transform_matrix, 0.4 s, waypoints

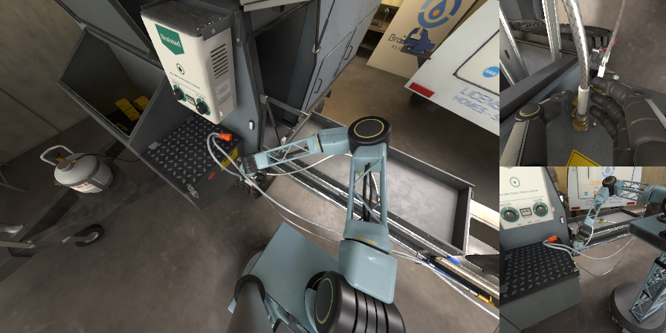R 432 576 938, 38 31 -87, -92 -1 -40, 28, tips 0 -27 176, 30 25 178, 0 24 178, -30 24 178. Base. Camera -6 244 1851, 41 31 -86, 61 -80 0
matrix: 0.135 -0.915 0.380 0.432 -0.951 -0.012 0.308 0.576 -0.278 -0.403 -0.872 0.938; gripper: 0.028; thumb: 0.000 -0.027 0.176; index: 0.030 0.025 0.178; middle: 0.000 0.024 0.178; ring: -0.030 0.024 0.178
base: 0.000 0.000 0.000

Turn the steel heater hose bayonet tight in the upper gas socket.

matrix: 0.301 -0.880 0.367 0.430 -0.784 -0.009 0.620 0.558 -0.543 -0.474 -0.693 0.936; gripper: 0.027; middle: 0.000 0.025 0.178; ring: -0.030 0.025 0.179
